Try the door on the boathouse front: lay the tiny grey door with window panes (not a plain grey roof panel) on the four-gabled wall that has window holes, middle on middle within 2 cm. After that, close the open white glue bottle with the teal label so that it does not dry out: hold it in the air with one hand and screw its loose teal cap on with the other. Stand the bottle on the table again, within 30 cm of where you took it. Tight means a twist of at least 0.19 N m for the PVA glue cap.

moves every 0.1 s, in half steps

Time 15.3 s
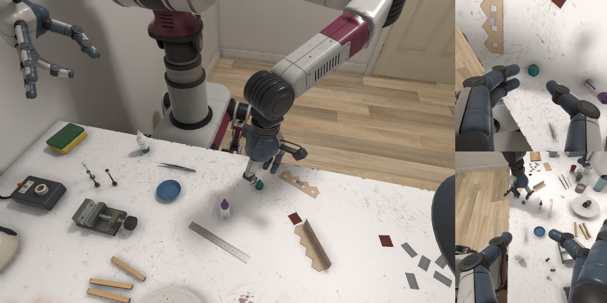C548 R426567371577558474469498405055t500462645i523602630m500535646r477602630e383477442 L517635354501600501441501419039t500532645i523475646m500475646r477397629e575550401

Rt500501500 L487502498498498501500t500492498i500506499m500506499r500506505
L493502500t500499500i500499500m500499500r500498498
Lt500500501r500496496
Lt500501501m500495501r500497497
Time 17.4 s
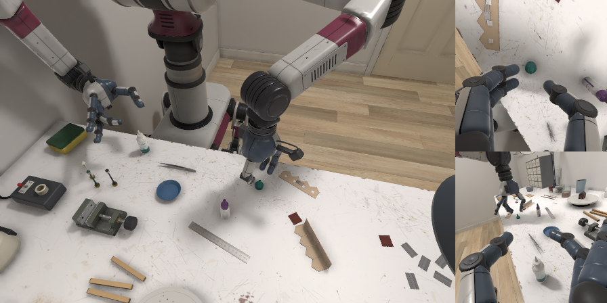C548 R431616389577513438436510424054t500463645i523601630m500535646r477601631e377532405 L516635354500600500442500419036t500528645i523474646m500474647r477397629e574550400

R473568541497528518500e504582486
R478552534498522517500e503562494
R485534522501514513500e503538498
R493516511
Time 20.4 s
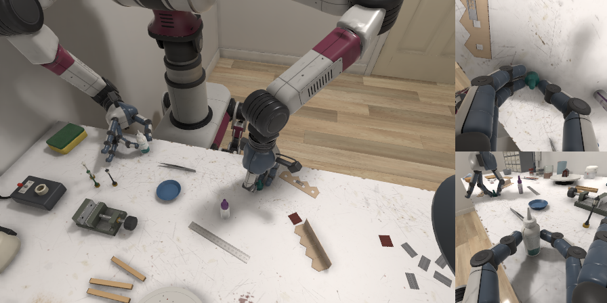C548 R434640388563521425424500436024t500478645i523600632m500520647r477600632e382555402 L517645354500600500442500419017t500519645i523484646m500484647r477400632e573553398

Rt500511496i500499501m500481492r500499501 Li500504500m500500499
Rt500517493i500496503m500474488r500496503 Li500504500
Ri500494505m500476489r500494505 Li500504500
Rt500517493i500493505m500475489r500493505 Li500504500m500499500
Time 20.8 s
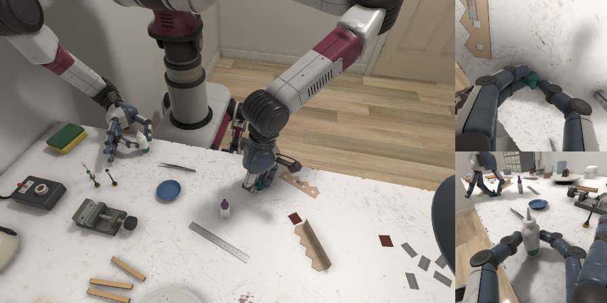C548 R434640388563521425424500436021t500480644i523595635m500518646r477595636e382555402 L517645354500600500442500419019t500521645i523489646m500484646r477400632e573553398

Ri500493505r500493505 Li500504500
Li500504500
Ri500494504r500494504 Li500504500
Li500504500
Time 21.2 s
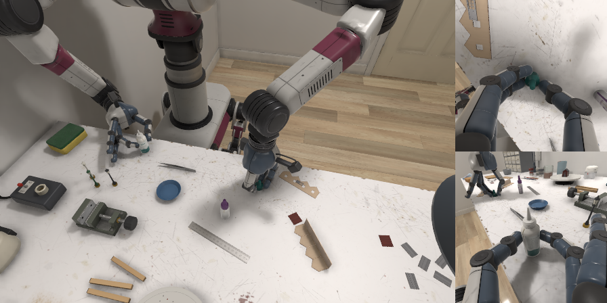C548 R434640388563521425424500436021t500480644i523588640m500518646r477588640e382555402 L517645354500600500442500419020t500521645i523493646m500483646r477400632e573553398

Lt500497499i500501499m500502499r500498498
Lt500497500i500502500m500503500r500497497
Lt500496500m500504500
Lt500501501
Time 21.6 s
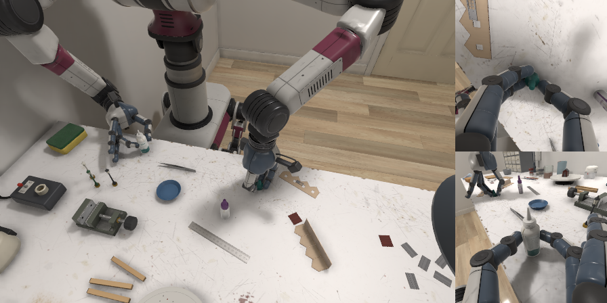C548 R434640388563521425424500436021t500480644i523586642m500518646r477586642e382555402 L517645354500600500442500419016t500519645i523495647m500484646r477401632e573553398

Lt500499500m500501500r500497497
Lt500495498i500503498m500502499r500499499
Lt500493497i500504497m500504498r500503503
Lt500493497i500504498r500506504
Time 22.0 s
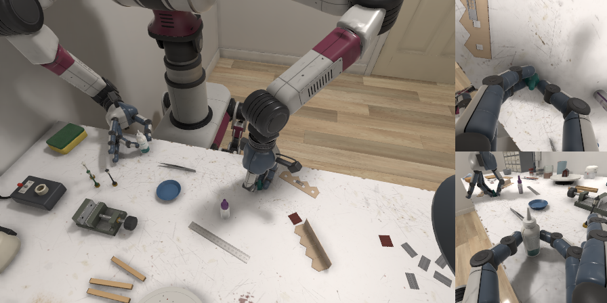C548 R434640388563521425424500436021t500480644i523586642m500518646r477586642e382555402 L517645354500600500442500419015t500518644i523497645m500485646r477403634e573553398

Lt500493498i500504499m500506498r500506505
Lt500495499i500502500m500505499r500506504
Lr500507504
hold
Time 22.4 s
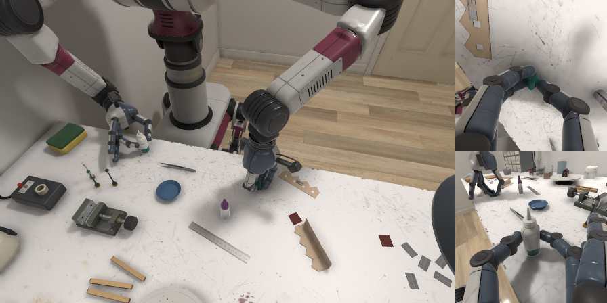C548 R434640388563521425424500436021t500480644i523586642m500518646r477586642e382555402 L517645354500600500442500419015t500517644i523496646m500485647r477412640e573553398

R500498500 L500498500m500505498r500506503
R500488500 L500486500r500506503
R500474500 L500470500r500507503
R501458497 L495450503
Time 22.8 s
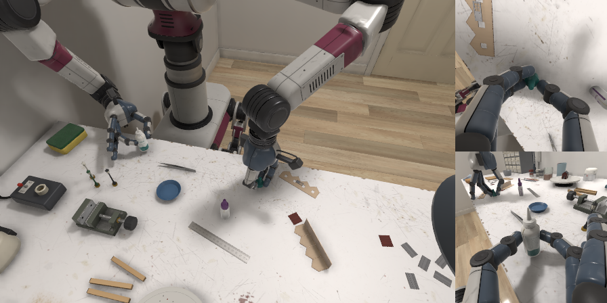C548 R434636388563521425424500436021t500480644i523586642m500518646r477586642e382553402 L517641354500600500442500419014t500517644i523496646m500485646r477419643e573552399

R502444496e504442500 L487434505e511486510
R505438488e508436502 L467424510
R510444481500502500500 L448424519t500494498i500503499m500506498r500501501
R511464475 L432424523i500504499m500507498
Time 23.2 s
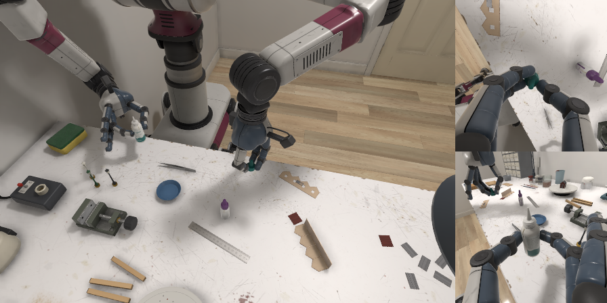C548 R435625385562521425423500436021t500480644i523586642m500518646r477586642e383540402 L508626357500600500442500419014t500517644i523497646m500485646r477421644e574548399

R512482477 L427424526t500493497i500504498r500501501
R507494484 L426430527500502500500
L423436526i500504498m500508497
L419446528t500493498r500501500
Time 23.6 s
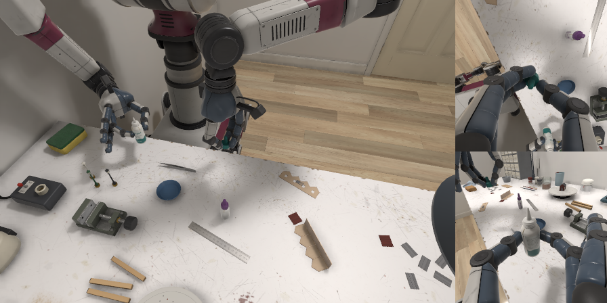C548 R437623382562521425423500436021t500480644i523586642m500518646r477586642e383537403 L493611362500600499441500419013t500516644i523497646m500485646r477422645e567542393

L416454530t500494498i500503499m500507497
R500500500500502500500 L414468531t500493498e438484457
L414478531t500495499i500502500m500506499
L414488531i500502499m500506498r500499500
